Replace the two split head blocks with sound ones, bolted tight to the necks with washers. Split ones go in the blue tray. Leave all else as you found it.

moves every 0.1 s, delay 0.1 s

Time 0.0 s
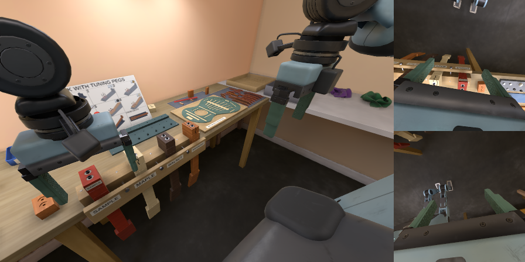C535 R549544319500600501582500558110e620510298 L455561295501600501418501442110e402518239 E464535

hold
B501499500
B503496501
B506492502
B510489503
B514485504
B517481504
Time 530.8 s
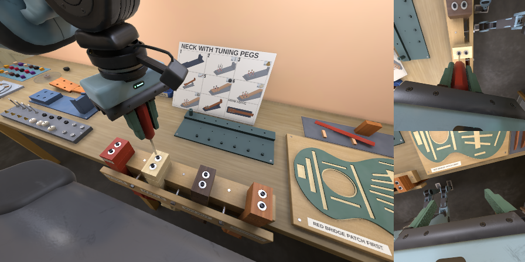C548 R602540242500600501594500465110e625506171 L475557302500600500438500422026e398509307 E520548

hold
L501502500500497500500
L501505500500494500500
L501507500500493500500
L501507500500494499500
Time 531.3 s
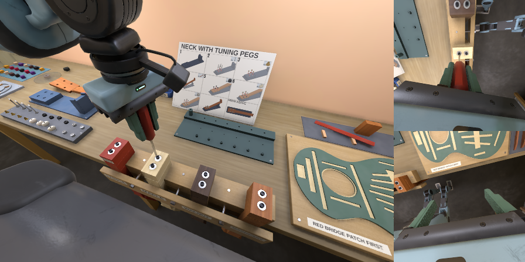C548 R602540242500600501594500465110e625506171 L475559302500600500443500418026e398509307 E520548

L501507500
L500506500500502500500
L500504500500522500500
L500501500500544500500
L500501500500554500500e501508504
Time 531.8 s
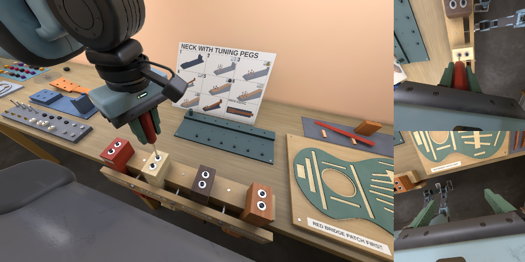C548 R602540242500600501594500465110e625506171 L475561302500600500429500430026e398511308 E520548

L500501500500555500500
L500501500500555500500
L499501501500551500500
L500501501499532500500e500504502
L500501501500512500500
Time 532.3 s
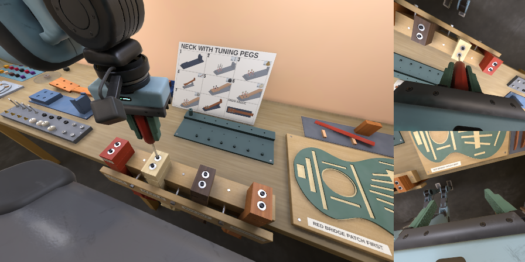C548 R602540242500600501594500465110e625506171 L475561302500600500402500519026e399517311 E520548

hold
hold
L500500500500521500500
L499500500500543500500
L499500501500551500500
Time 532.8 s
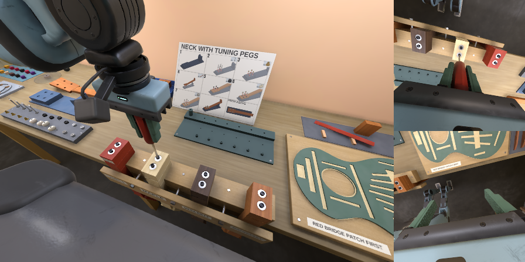C548 R602540242500600501594500465110e625506171 L475562302500600500410500544026e399517311 E520548

L499500501500552500500e501508503
L500500501500552500500
L500500501500552501500
L500500501500552501500e504507504
L500500501500552500500
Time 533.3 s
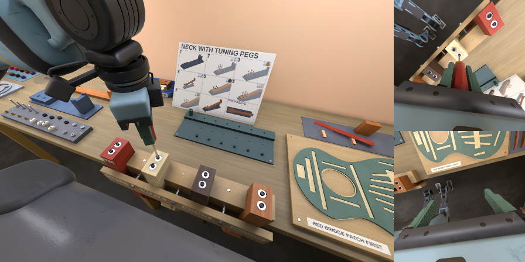C548 R602540242500600501594500465110e625506171 L475562302500600500486500599026e400523314 E520548

L500500501500552500500
L500500501500552500500e503507503
L500500501500552500500
L500500501500552500500e503505502
L500500501500552500500e500500500
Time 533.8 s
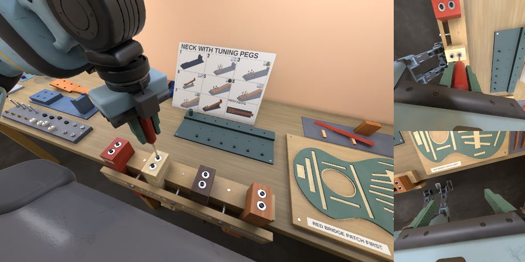C548 R602540242500600501594500465110e625506171 L475562302500600500574500567026e401527315 E520548

L500500501500552500500e500500500
L500500501500552500500e500497499
L500500501500552500500e499497499
L500500501500552500500
L500500500501552500500e501502501
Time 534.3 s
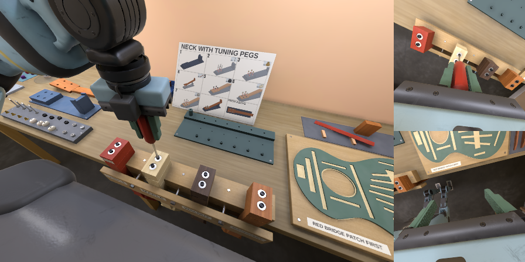C548 R602540242500600501594500465110e625506171 L475562302500600499597499477026e401527315 E520548

L501500500501552500500e501495499
L500500500500553500500
L500500501500553500500
L500500501500547500500e504507503
L500497501
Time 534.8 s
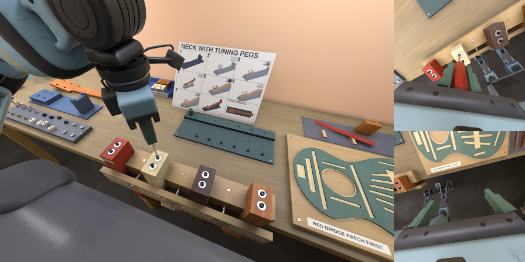C548 R602540242500600501594500465110e625506171 L475562302500600499536499407026e402529316 E520548

L500495500501499500500
L500495501502473500500
L500498500501455500500e498488496
L500500500500448500500
L500500500500447500500
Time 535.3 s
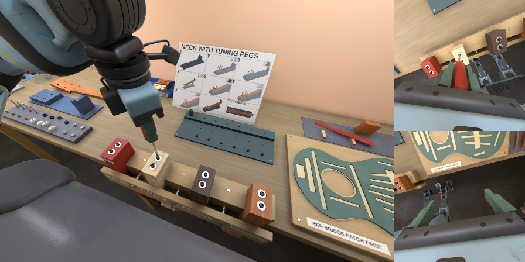C548 R602541242500600501594500465110e625506171 L475561303500600500564500424026e402528316 E520548

L499500500500447500500e495492496
L499499500501446500500
L499499500501446500500e496489495
L500499500500446500500
L500500499500446500500
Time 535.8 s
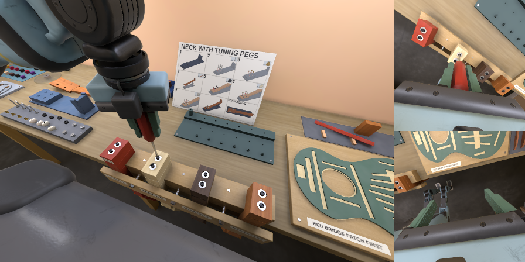C548 R602540242500600501594500465110e625506171 L475560303500600500599500513026e400522314 E520548

L500500499501447500500e497489495
L500500500501446500500
L499499499500446500500
L499499499500448500500e497491495
L500500500501449500500
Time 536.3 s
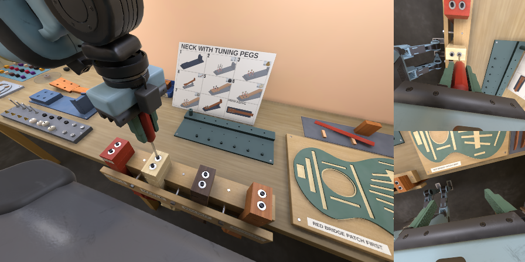C548 R602540242500600501594500465110e625506171 L475560302500600500542500591026e399517311 E520548

L500500500501448500500
L501500499501447500500
L500500499500447500500
L500499499500446500500
L501499500501446499500e498489494
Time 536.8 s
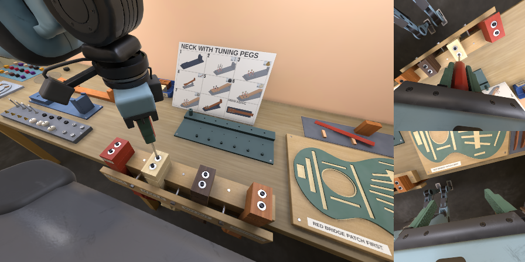C548 R602540242500600501594500465110e625506171 L475560302500600500448500585026e398513309 E520548

L501500500501446500500
L500500499500446500500
L500500500500446500500e498489493
L501499500501447500500e500494497
L501499500501448500500
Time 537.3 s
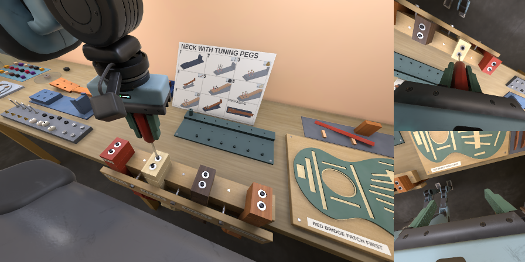C548 R602540242500600501594500465110e625506171 L475560302500600500400500501026e398508306 E520548

L500500500501448500500e500500500
L500500500500449500500e500502501
L500501500500464500500
L500502501500485500500e500505503
L500503500
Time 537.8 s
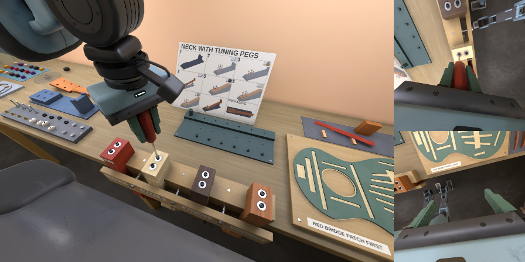C548 R602540242500600501594500465110e625506171 L475561302500600500429500429026e398508306 E520548

L500504500
hold
hold
L500500500500522500500
L500500500500545500500
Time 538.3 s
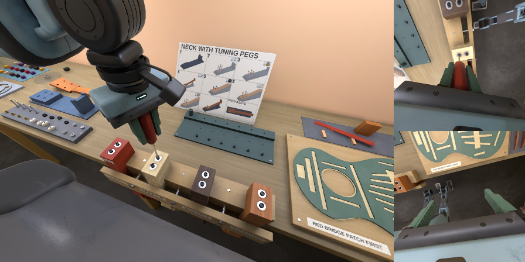C548 R602540242500600501594500465110e625506171 L475562302500600500427500431026e398509307 E520548

L500500500500554500500
L499500500499555500500e500509504
L499500501499555500500
L499500500500554500500
L500500500500555500500
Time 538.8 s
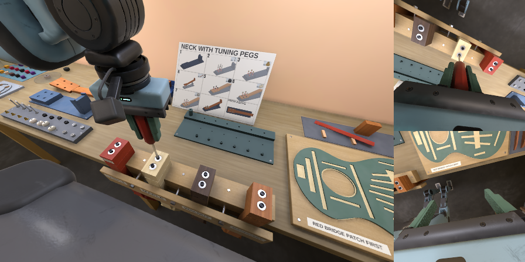C548 R602540242500600501594500465110e625506171 L475562302500600500403500525026e398515310 E520548

L500500501500555500500e502508504
L500500501500555501500
L499500501500554500500
L499500501500554500500e501509503
L500500501500554500500
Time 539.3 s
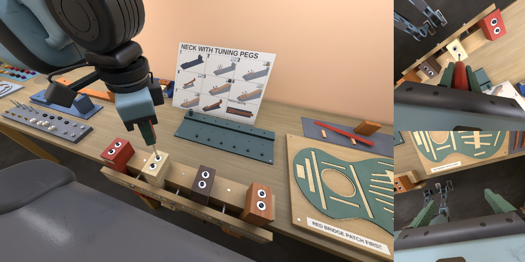C548 R602540242500600501594500465110e625506171 L475562302500600500471500596026e399521313 E520548

L500500501500554501500
L500500501500555501500e503507504
L500500501500555500500
L500500501500555500500
L500501501500555500500e503507503
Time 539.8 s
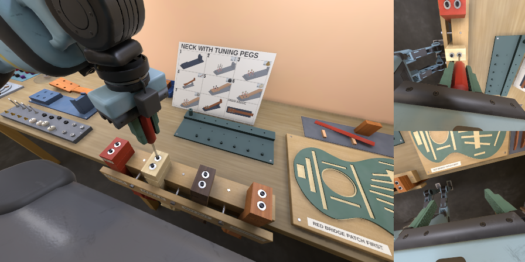C548 R602540242500600501594500465110e625506171 L475561302500600500566500575026e401525314 E520548

L500501501500555500500
L500500501500554500500
L500500501500554501500
L500500501500555500500e504508503
L500500501500554500500
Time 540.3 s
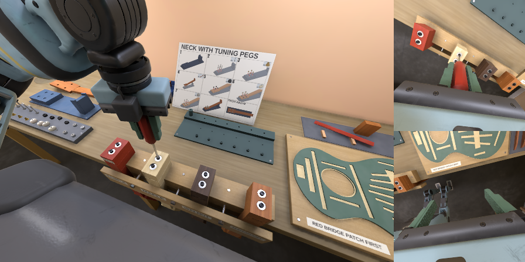C548 R602541242500600501594500465110e625506171 L475562302500600499598500482026e403531317 E520548

L500500500501555500500
L500500500501554500500e504505502
L500500501500554500500e500497499
L500500501500549501500
L500497501501528500500e500494499
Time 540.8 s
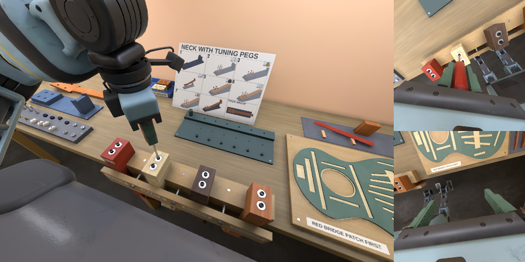C548 R602541242500600501594500465110e625506171 L476563302500600499537499407026e404534318 E520548

L500495501501502500500e496485497
L500495501501475500500e492476492
L500497500501456500500e492475491
L500499500501448500500
L499500500500447500500
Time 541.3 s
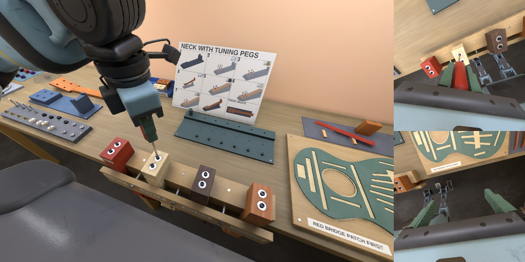C548 R602540242500600501594500465110e625506171 L476560302500600500563500422026e402525315 E520548

L499500500500447500500e496492496
L499499500501446500500
L500500500501446500500e496489495
L500500499501446500500
L500499500500446500500
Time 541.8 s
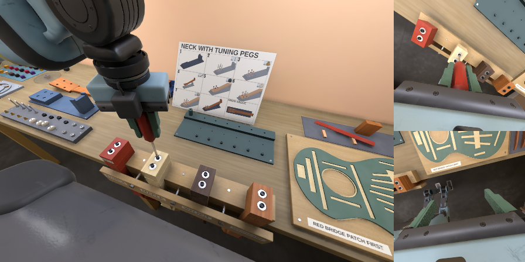C548 R602540242500600501594500465110e625506171 L475560302500600500599500512026e400520313 E520548

L500500500500447499500e497491495
L499500500501446500500
L499499499501447500500
L500500499500448500500
L500500499500448500500
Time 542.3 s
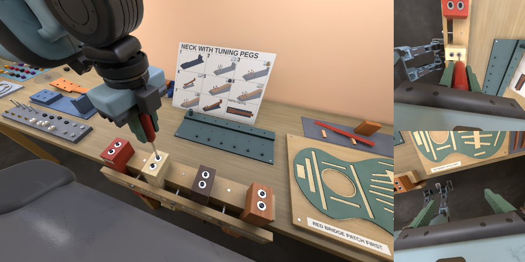C548 R602540242500600501594500465110e625506171 L475560302500600500544500590026e399516311 E520548

L500500499500448500500
L500499499501447500500e498489494
L500499500501446500500
L501499499501447500500
L501500499500447500500e499488494
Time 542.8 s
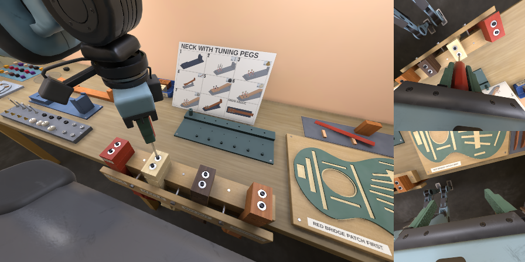C548 R602540242500600501594500465110e625506171 L475560302500600500449500586026e398511308 E520548

L501500500500447500500
L500499500501447500500
L500500500501448500500e499498499
L500500500501449499500
L501500500500449499500e500501500
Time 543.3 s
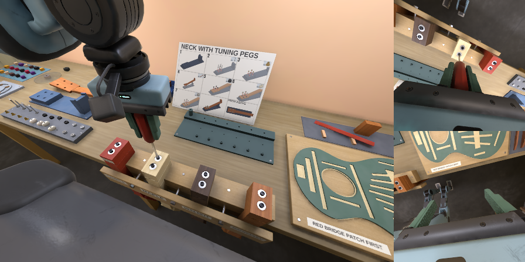C548 R602540242500600501594500465110e625506171 L475561302500600500400500505026e398507306 E520548

L501500500500448500500
L500500500500448500500
L500500500501460500500
L500502500500481500500e501504502
L500503500
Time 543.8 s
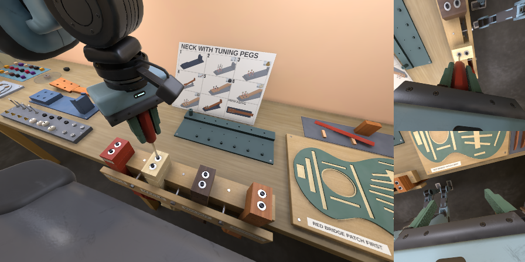C548 R602540242500600501594500465110e625506171 L475561302500600500429500429026e398506305 E520548

L500504501500500500500e501509505
Le501506504
L500501500
hold
hold
L500500500500504500500
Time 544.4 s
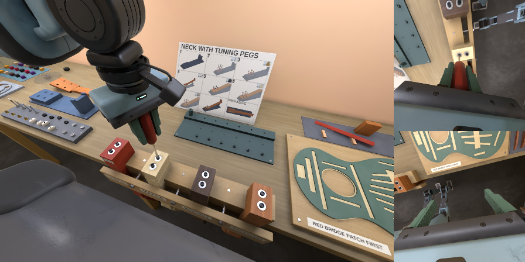C548 R602540242500600501594500465110e625506171 L475562302500600500430500428026e398509307 E520548

L500500500500523500500
L500500500500543500500
L499500500499552500500
L499500500499554500500e500509504
L499500500500555500500
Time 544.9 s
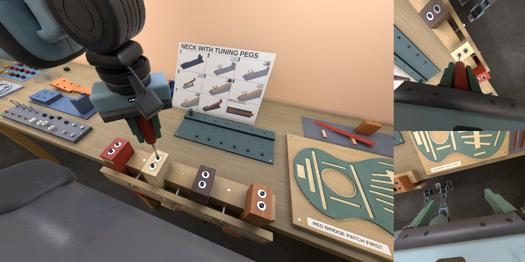C548 R602540242500600501594500465110e625506171 L475562302500600500403500474026e398513309 E520548

L500500500500555500500
L500500501500554501500e501508505
L500500501500555501500
L499500501500555500500
L499500501500555500500e501510504
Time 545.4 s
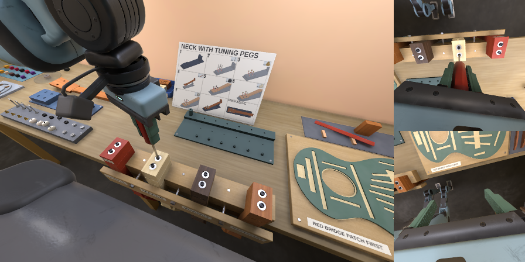C548 R602540242500600501594500465110e625506171 L475562302500600500427500569026e399517311 E520548

L500500501500555500500
L500500501500555501500e502507504
L500500501500555501500
L500500501500554500500
L500500501500555500500e502507503
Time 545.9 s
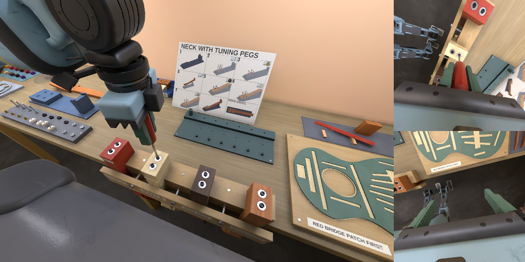C548 R602540242500600501594500465110e625506171 L475562302500600500521500598026e400523313 E520548

L500501501500554500500
L500500501500555500500
L500500501500554500500
L500500501500554500500e503508503
L500500501500555500500
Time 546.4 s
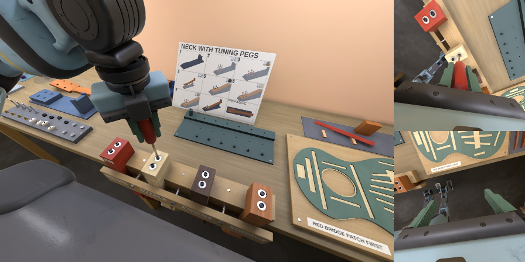C548 R602540242500600501594500465110e625506171 L475562302500600500595500533026e401528316 E520548

L500500501500555501500
L501500501500555501500e506507504
L500501501500554500500
L500500500501554500500
L500500500501555500500e505508503
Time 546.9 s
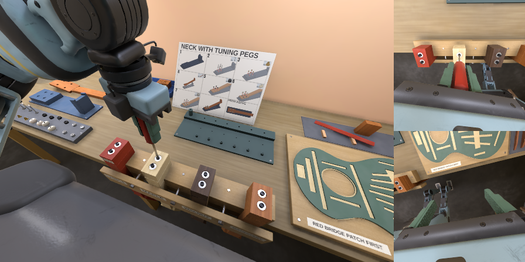C548 R602540242500600501594500465110e625506171 L475562302500600499577499436026e404533318 E520548

L500500501500551500500
L500497501e501498500
L500495501501500500500e495483496
Re500499500 L500495501502473500500e491473492
L499497500501455500500e491478492
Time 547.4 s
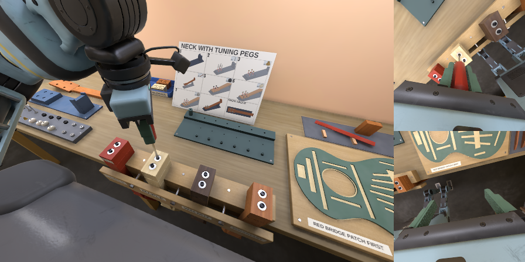C548 R602540242500600501594500465110e625506171 L476561302500600499527499404026e404533318 E520548

L499500500500448500500
L500501500500446500500e497490496
L500500500501446500500
L499499500501447500500e496489495
L499499500501447500500
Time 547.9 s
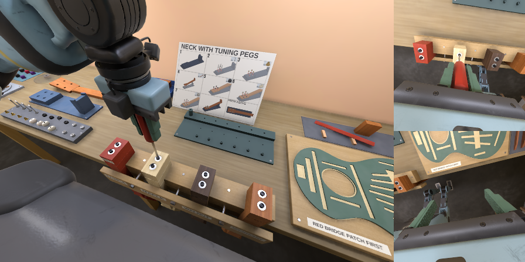C548 R602540242500600501594500465110e625506171 L475561303500600500593500464026e401525315 E520548

L499499500500446500500
L500500500500446499500e495491495
L500500500501446500500
L500499499501446500500
L500500499500447500500e497490495
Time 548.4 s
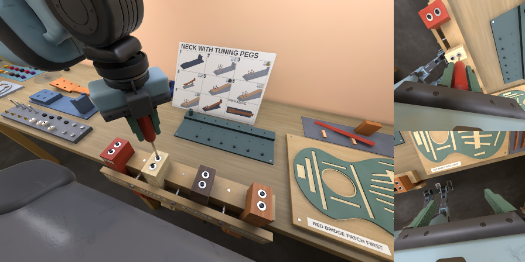C548 R602540242500600501594500465110e625506171 L475561303500600500580500560026e399520312 E520548

L500500499500446500500
L500499499501447500500
L500499499501447500500
L500500500500448500500
L500500500500448500500
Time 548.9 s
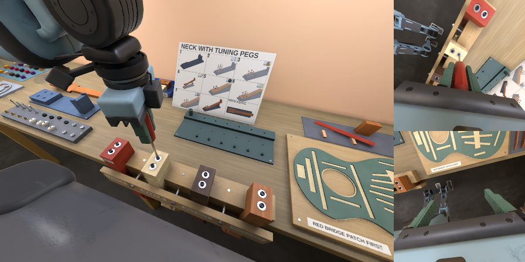C548 R602540242500600501594500465110e625506171 L475560302500600500494500600026e399515310 E520548

L500500499501447500500e499490495
L501500499501447500500
L501499499500446499500
L500499500500446499500e499489493
L500499500501446500500
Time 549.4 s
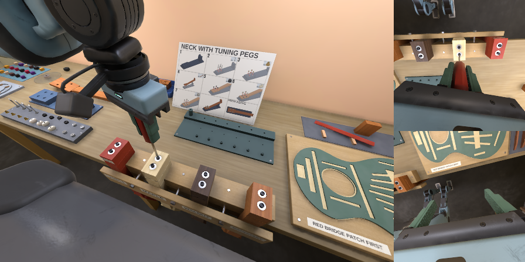C548 R602540242500600501594500465110e625506171 L475561302500600500413500549026e398511308 E520548

L501500500501448500500
L501500500500448500500e501498499
L500500500500447500500
L500500500500448500500
L500501500501465500500
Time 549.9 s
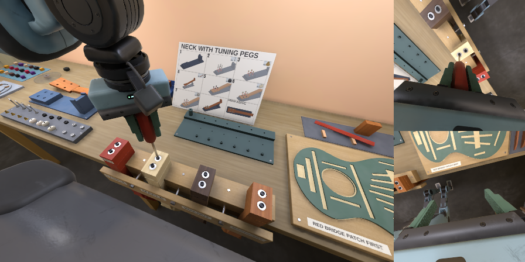C548 R602540242500600501594500465110e625506171 L475561302500600500411500454026e398507306 E520548

L500502500501486500500e500503502
L500503500500497500500
L500504501e500509505
hold
hold
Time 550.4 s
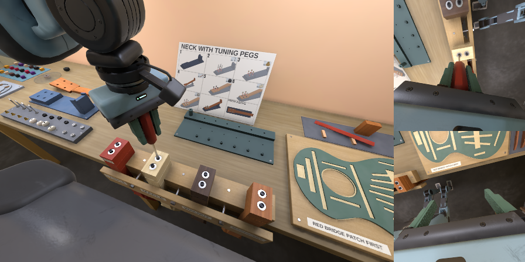C548 R602540242500600501594500465110e625506171 L475562302500600500430500429026e398508307 E520548

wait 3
L500501500
hold
hold
L500501501500523500500
L500501500500546500500
L499501501500555500500e500510505
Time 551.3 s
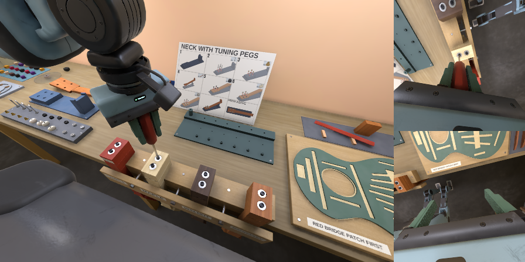C548 R602540242500600501594500465110e625506171 L475562302500600500416500446026e398510308 E520548

L499501501500556500500
L499501501500556500500
L500501501500556500500e502510505
L500501501500556500500
L499501501500555500500
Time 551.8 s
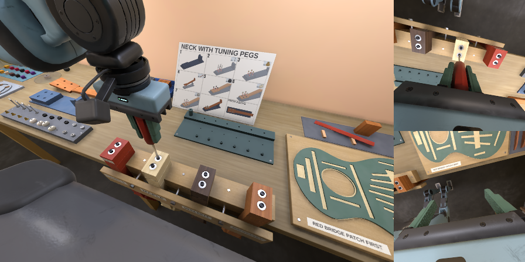C548 R602540242500600501594500465110e625506171 L475562302500600499411500545026e398516310 E520548

L499501501500556500500e501507503
L500501501500556500500
L500501501500555500500
L500501501500555500500
L500501501500556500500e502507503
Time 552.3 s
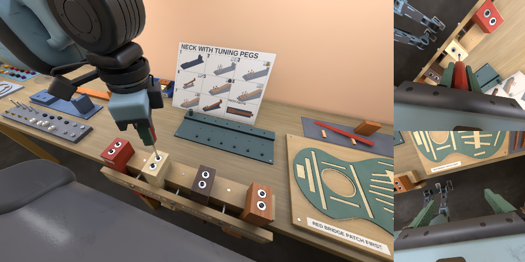C548 R602540242500600501594500465110e625506171 L475562302500600499493501600026e399521313 E520548

L500501501500555500500
L500501501500555500500
L500501501500552500500
L500501501501533500500
L500501501501512500500
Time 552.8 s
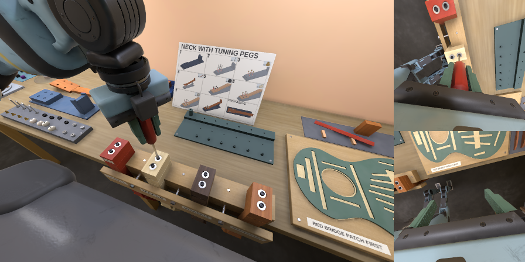C548 R602540242500600501594500465110e625506171 L475562302500600499579500562026e401526315 E520548

hold
hold
L500501501500522501500e502500501
L500501501500545500500
L500501501500554500500
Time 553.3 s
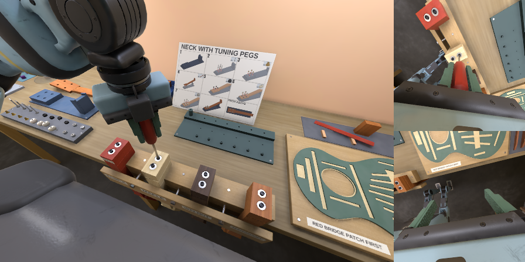C548 R602540242500600501594500465110e625506171 L475563303500600499592500538026e401527315 E520548

L500501501500555500500e504509504
L500501501500556500500
L500501501500553500500
L500501500500534501500
hold
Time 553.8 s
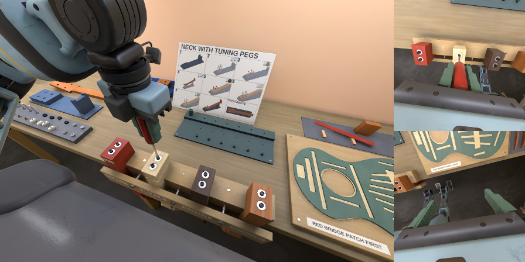C548 R602541242500600501594500465110e625506171 L475563303501600500585499447026e403532317 E520548

L499501500500504501500
hold
hold
L500501501500496501500e498490498
L500500502500491501500e496486496
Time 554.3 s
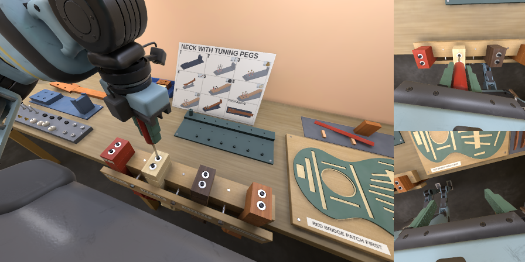C548 R602540242500600501594500465110e625506171 L476563303501600500582499443026e403533317 E520548

L500500502500489500500
L499500501501489500500
hold
hold
L500500501501499501500
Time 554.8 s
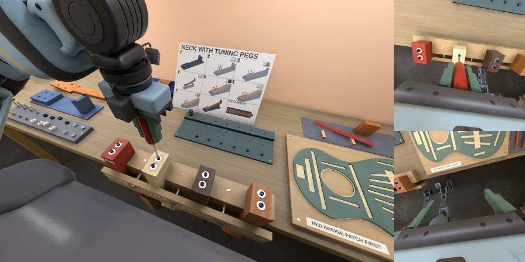C548 R602541243500600501594500465110e625506171 L476563303501600499590499456026e402530316 E520548

hold
hold
L500499501
L500498501
L499496501
L499495501
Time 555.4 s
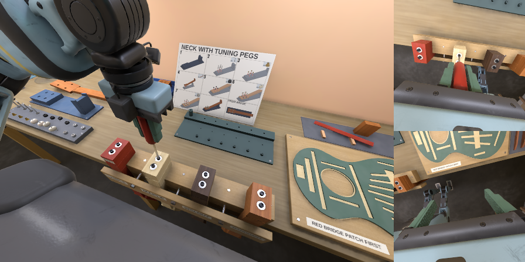C548 R602541243500600501594500465110e625506171 L476563303500600499590500457026e402530317 E520548

L500494501
L500494499500498500500
L500495499500488500500e498494498
L499498499500477500500e495491496
L499499499500472500500
